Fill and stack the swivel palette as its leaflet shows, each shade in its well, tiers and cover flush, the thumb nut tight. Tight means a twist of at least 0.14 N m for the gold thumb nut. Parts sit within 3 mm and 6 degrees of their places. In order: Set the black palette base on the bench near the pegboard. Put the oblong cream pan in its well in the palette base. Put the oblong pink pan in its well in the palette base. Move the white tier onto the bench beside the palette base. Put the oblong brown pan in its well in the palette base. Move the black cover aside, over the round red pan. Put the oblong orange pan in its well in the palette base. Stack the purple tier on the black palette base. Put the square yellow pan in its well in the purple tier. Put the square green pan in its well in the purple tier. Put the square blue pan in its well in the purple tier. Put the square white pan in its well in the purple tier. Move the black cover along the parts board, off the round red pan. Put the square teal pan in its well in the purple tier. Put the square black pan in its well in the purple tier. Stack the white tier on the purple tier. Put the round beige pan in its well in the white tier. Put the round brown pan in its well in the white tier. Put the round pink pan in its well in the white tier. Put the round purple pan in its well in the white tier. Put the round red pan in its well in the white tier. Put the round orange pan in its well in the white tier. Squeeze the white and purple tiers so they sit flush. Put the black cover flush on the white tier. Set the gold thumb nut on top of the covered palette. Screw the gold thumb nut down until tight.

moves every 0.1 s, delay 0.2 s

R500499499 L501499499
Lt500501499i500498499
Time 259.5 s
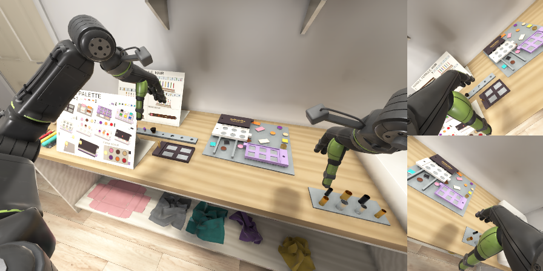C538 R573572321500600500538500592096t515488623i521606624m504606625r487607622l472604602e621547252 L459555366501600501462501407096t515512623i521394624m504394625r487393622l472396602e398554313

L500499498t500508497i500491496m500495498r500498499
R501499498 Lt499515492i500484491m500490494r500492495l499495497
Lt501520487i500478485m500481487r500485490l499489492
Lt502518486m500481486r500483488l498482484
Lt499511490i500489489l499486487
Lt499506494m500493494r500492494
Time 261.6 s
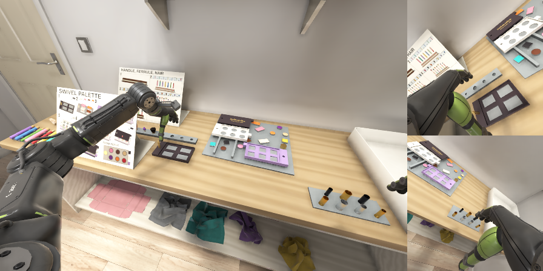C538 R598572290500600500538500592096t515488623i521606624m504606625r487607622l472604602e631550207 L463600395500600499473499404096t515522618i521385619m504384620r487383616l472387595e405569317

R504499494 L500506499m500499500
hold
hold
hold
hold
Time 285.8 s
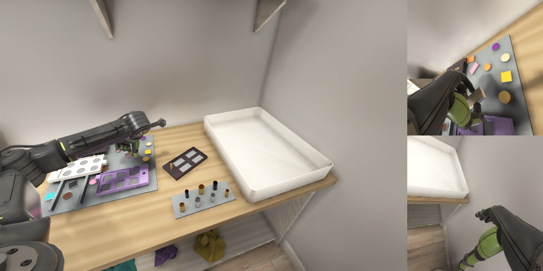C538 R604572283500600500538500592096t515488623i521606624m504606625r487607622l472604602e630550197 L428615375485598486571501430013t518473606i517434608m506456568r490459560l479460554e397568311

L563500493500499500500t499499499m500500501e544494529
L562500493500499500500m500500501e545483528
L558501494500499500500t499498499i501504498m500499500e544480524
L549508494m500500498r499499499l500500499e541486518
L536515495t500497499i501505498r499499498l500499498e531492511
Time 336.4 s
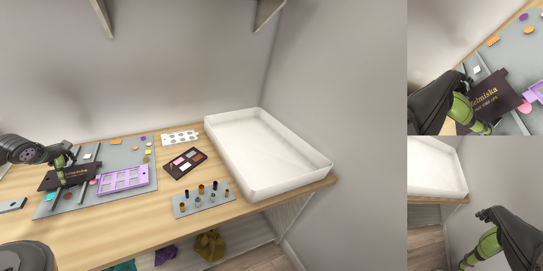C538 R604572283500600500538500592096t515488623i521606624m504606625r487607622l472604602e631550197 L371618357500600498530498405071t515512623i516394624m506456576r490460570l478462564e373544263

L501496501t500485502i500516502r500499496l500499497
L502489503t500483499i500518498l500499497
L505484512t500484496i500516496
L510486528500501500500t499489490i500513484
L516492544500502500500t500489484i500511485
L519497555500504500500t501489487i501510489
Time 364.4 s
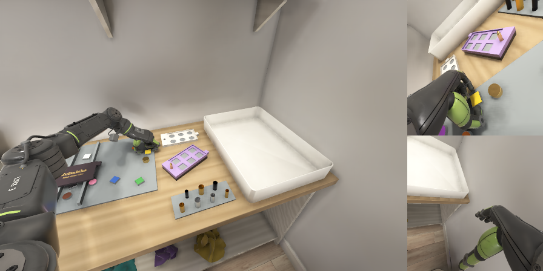C538 R604572283500600500538500592096t515488623i521606624m504606625r487607622l472604602e630550197 L435628392500600500404500474022t516479607i516427608m506456574r490460566l479461560e404566317

L500501499
hold
hold
Lt501495500i500504501
hold
Li501505500
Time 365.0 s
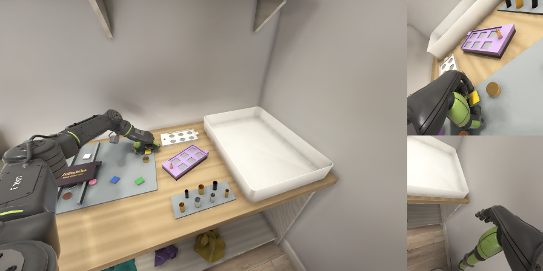C538 R604572283500600500538500592096t515488623i521606624m504606625r487607622l472604602e630550197 L435630393500600500404500474022t516479607i517428607m506456574r490460566l479461560e404566317

Li501505500
Lt500499499i500505500
Lt500501499i500500501
Lt500500499i500501499m500500499l500500499
Lt500497499i500503499m500500497r500500497l500500497
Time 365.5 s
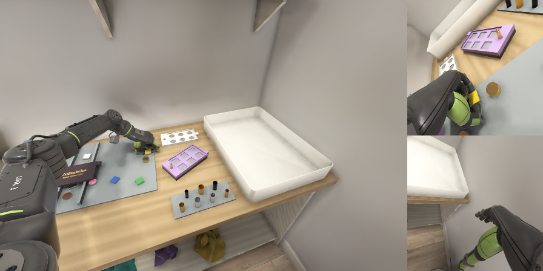C538 R604572283500600500538500592096t515488623i521606624m504606625r487607622l472604602e630550197 L435630392500600500404500474014t517474607i518433607m506456574r490460566l479461560e404566317

L500499499
L500492499t500496499i500504499m500500497r500500497
L502484499t501496499i501505499m500500497r500500497l501499497
L511476497500498500500m500500497
L523474493500494500500m500500497r500500497
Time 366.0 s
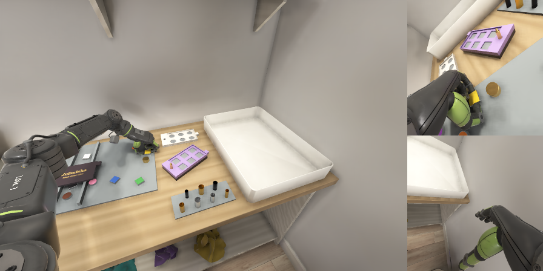C538 R604572283500600500538500592096t515488623i521606624m504606625r487607622l472604602e630550197 L435629392500600500404500474013t517473606i517434607m506456571r490460563l479461557e404566317

L539481488500488500500m500500497r500499497l500500498
L551490484500482500500
L557497482500479500500t499496498m500500497r500499497l500500498
L559498482500478500500e501492502
L559498482500479499500m500500497r500499498l500499498
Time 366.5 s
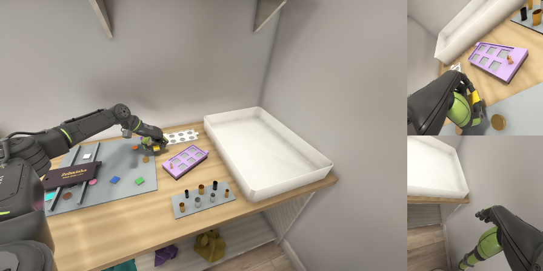C538 R604572283500600500538500592096t515488623i521606624m504606625r487607622l472604602e630550197 L450620388499600500409499458013t518473606i518434608m507456567r490459559l479460553e398561313

L557499482500480499500
L549503484500485499500
L539507488500492500500t500497499m500499499r499499499l500499500
L522512493500496500500
L509512497
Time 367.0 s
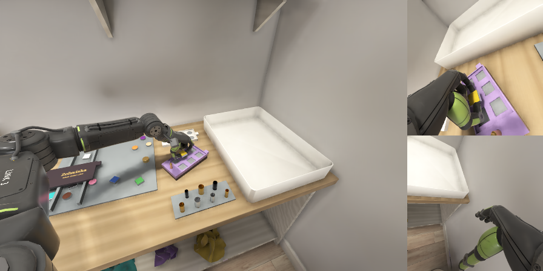C538 R604572283500600500538500592096t515488623i521606624m504606625r487607622l472604602e630550197 L477620380500600500428500431013t517473606i518434608m507456563r490458556l478459551e403559318

L501508499
hold
hold
hold
L500500499501499500500
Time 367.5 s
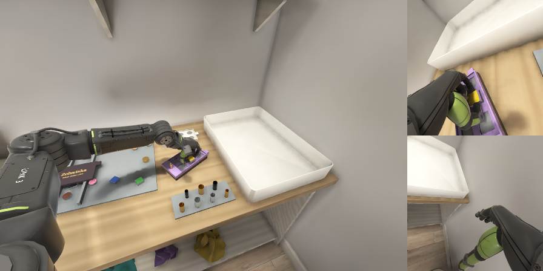C538 R604572283500600500538500592096t515488623i521606624m504606625r487607622l472604602e630550197 L486626378500600500432500427013t517473607i518434608m507455563r490458556l478458551e407562320

L501501498501497500500
hold
hold
hold
hold
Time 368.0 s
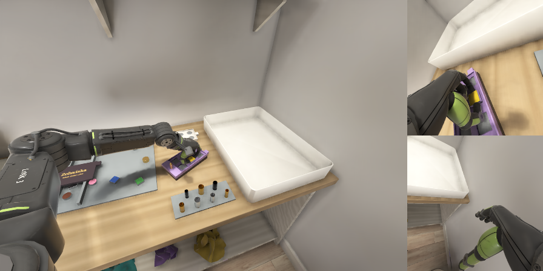C538 R604572283500600500538500592096t515488623i521606624m504606625r487607622l472604602e630550197 L486626377500600500433500425013t517473607i518434608m507455563r490458556l478458551e407562320

hold
L499500500
hold
L499499499
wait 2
Lt500498499
Lt500499500i500502500
Lt500501500i500499500
Lt500504501i500497500
Lt499505500i499495500
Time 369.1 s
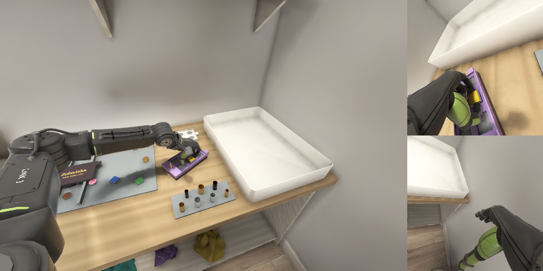C538 R604572283500600500538500592096t515488623i521606624m504606625r487607622l472604602e630550197 L486626377500600500433500425013t517473607i518434608m507455563r490458556l478458551e407562320

Lt499507500i499493499m500501505r500500503l501502502
Lt499503499i499496499m500501506r500501504l501503503
Lt500501499m500500506r500502507l501502506
Lm500500506r500500504l500500504
Lm500500506r500500504l500500503
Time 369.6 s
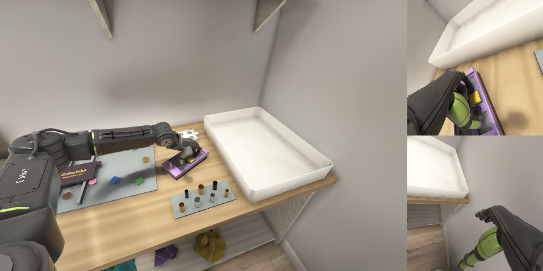C538 R604572283500600500538500592096t515488623i521606624m504606625r487607622l472604602e630550197 L486626377500600500433500425023t516480607i517427607m507456566r490458558l479460553e406562320

Lr500500502l500500502
Lr500500502
Lr500500502l501500502
L499498499
L499490499r500501501
L498480498r500501501
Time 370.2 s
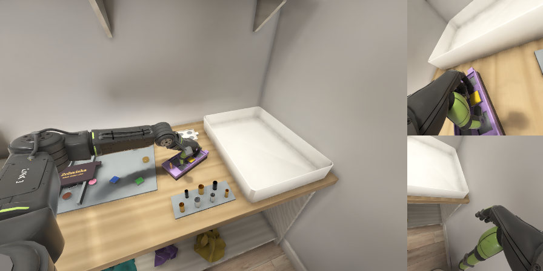C538 R604572283500600500538500592096t515488623i521606624m504606625r487607622l472604602e630550197 L486626377500600500433500425023t517479606i517427607m506456574r490459565l478461558e406562320

L489471494
L476468487500501500500
L459477479500502500500
L447489472499502500500
L441497468499502499500
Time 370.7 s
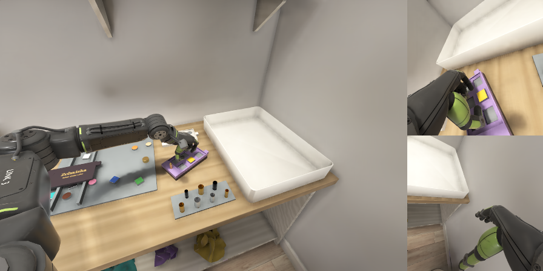C538 R603572283500600500538500592096t515488623i521606624m504606625r487607622l472604602e630550197 L481616375500600501433500426023t517479606i517427607m506456574r490460566l479461559e401558316

L440500468499503499500
L440502468499503500500
L444505470499503500500
L457518477
L472530485
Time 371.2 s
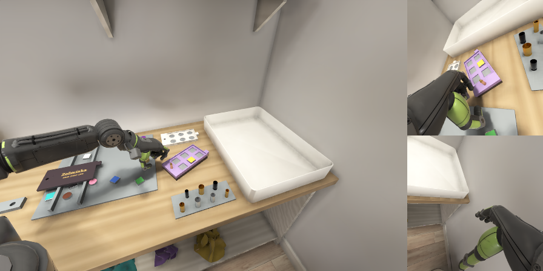C538 R604572283500600500538500592096t515488623i521606624m504606625r487607622l472604602e630550197 L451614359500600500430500429023t516479606i517427607m506456574r490460566l479461559e380553291

L487530493
L496522498
L500511500
hold
hold
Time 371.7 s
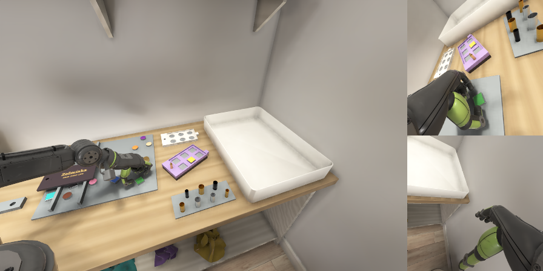C538 R604572283500600500538500592096t515488623i521606624m504606625r487607622l472604602e630550197 L438626352501600500429500430023t517479606i517427607m506456574r490460566l479461559e376550281

hold
hold
L501499501
L502499501
hold
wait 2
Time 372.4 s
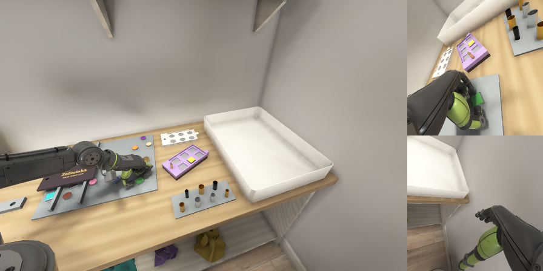C538 R604572283500600500538500592096t515488623i521606624m504606625r487607622l472604602e630550198 L438626352500600500429500430023t517479606i517427607m506456574r490460566l479461559e377551282

L499504500501500500500
L499509500501501501500
L499510499
L499507500500500500500
hold
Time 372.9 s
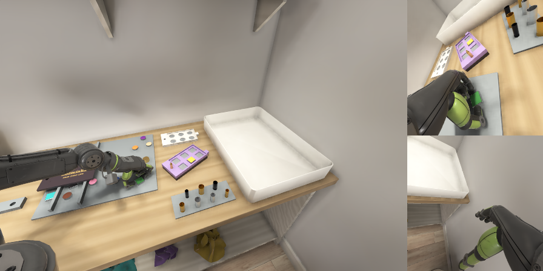C538 R604572283500600500538500592096t515488623i521606624m504606625r487607622l472604602e630550198 L438629352500600501428500430023t517479606i517427607m506456574r490460566l479461559e377551283

hold
L500500499i500500501
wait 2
L500501500i500500501
L500502500499499500500
hold
L500502499
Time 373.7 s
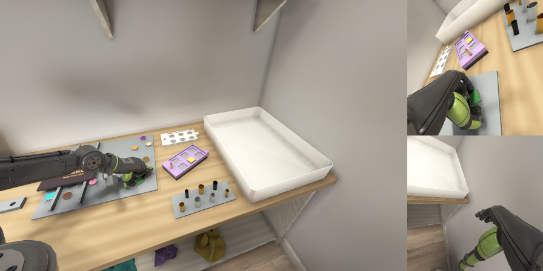C538 R604572283500600500538500592096t515488623i521606624m504606625r487607622l472604602e630550198 L437630353500600501428501430022t516479606i517428607m506456574r490460566l479461559e377551283

hold
Li499499502
Lt500495500i500504501
hold
Lt501496500i501505500
Lt501498500i501504500
Lt500498500i500504501
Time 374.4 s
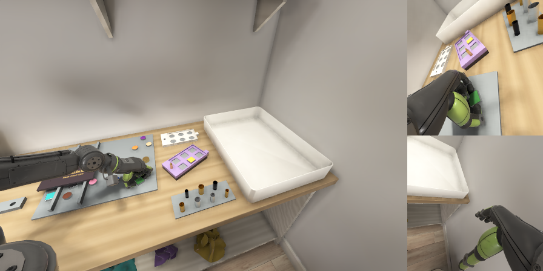C538 R604572283500600500538500592096t515488623i521606624m504606625r487607622l472604602e630550198 L438630353500600500429501430017t517475606i517431607m506456574r490460566l479461559e377551283

Lt500498500i500504501
Lt500501500i500501500
Lt500498499i500502499m500500497r500500497l500500498
L500501500i500502499
L500492500t501495499i501504499m500500497r500500497l501500497
L502481501m500500497r500500497l501499497
L510467505i501505499m500500497
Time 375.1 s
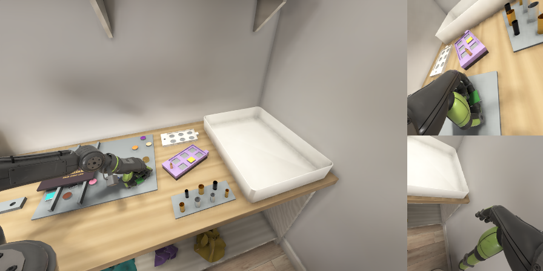C538 R604572283500600500538500592096t515488623i521606624m504606625r487607622l472604602e630550198 L438630352500600500429500430014t517474606i518434607m507456572r490460564l479461558e377551283

L521461509t500496499m500500497r500500497l500500498
L540471517500499501500m500500497r500500497l500500498
L556487524500498501500
L564497527i501505498m500500497r500499497l500499498e531512556
L564502526500498500500e536507554
